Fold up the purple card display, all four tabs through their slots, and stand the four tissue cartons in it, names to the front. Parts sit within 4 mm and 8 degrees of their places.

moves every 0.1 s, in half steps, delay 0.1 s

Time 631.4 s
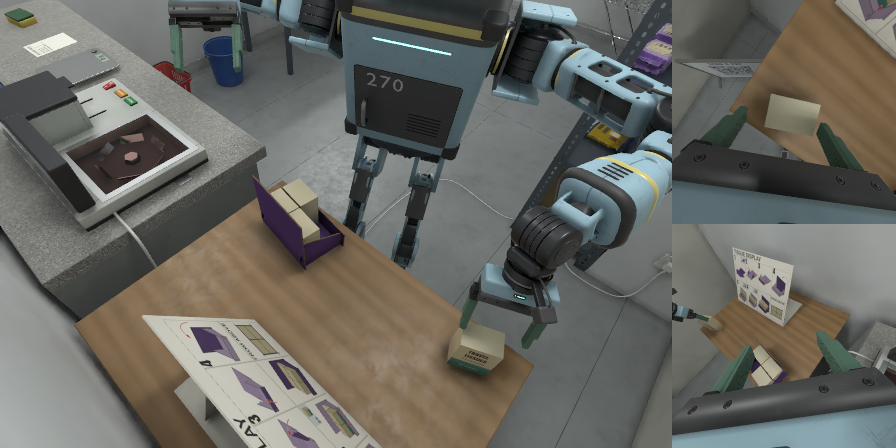C552 R450587406505561421400500493087e414588511 L576659318490595470406500533097e644592376

hold
hold
hold
L486508497
L476514495
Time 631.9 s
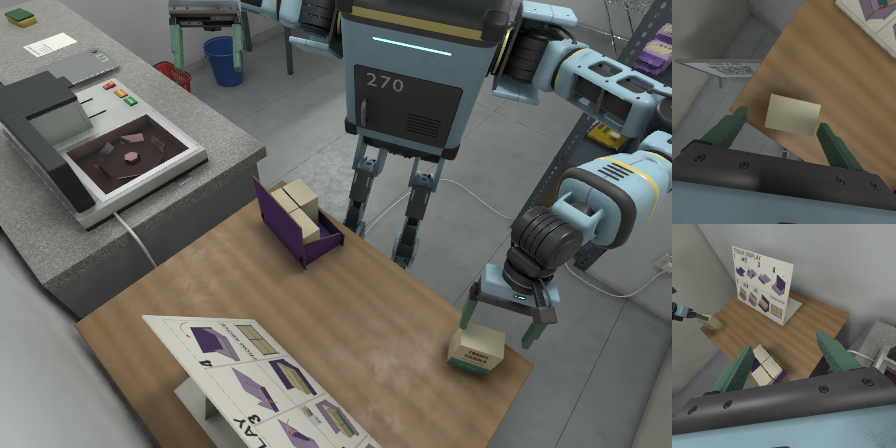C552 R450587407505562421400500493087e414588510 L576659318490595470406500533097e644592376

L479520491500502500500
L491522489
L496516494
hold
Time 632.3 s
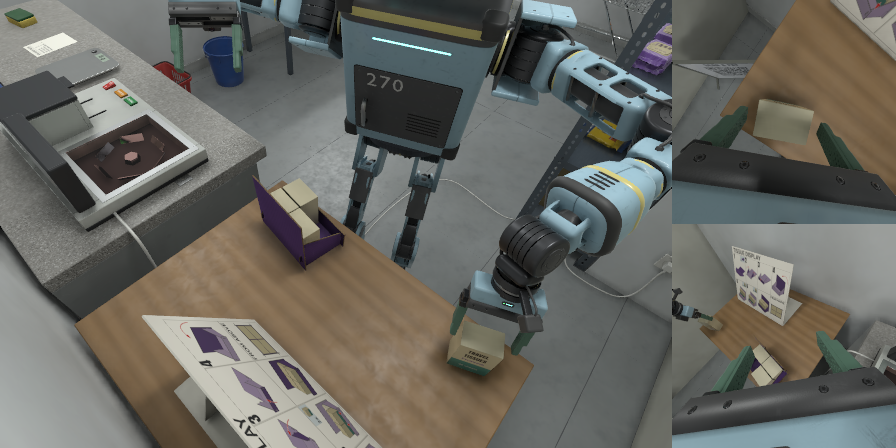C552 R450587406505562421400500493087e414588510 L572663316490595471406500534097e640594374

hold
hold
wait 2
L502502500500500500475
hold
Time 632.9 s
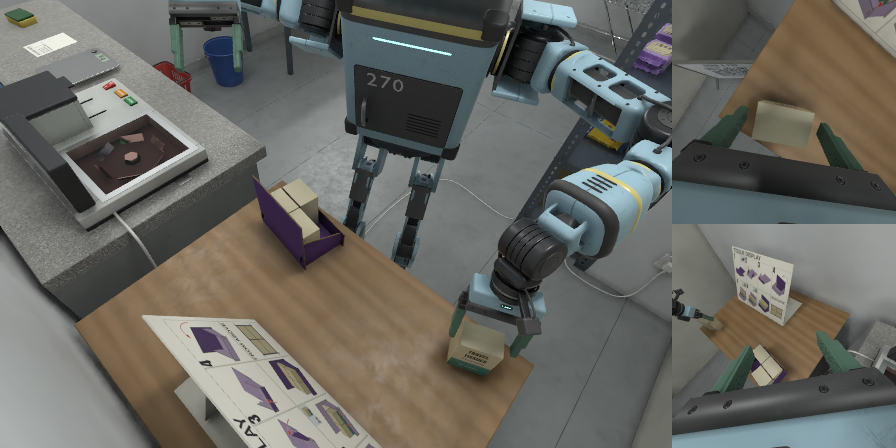C552 R450587406505562421400500493087e414588510 L572664316490595471406500534097e640594374

L500502500
hold
hold
L500496500
L500472500
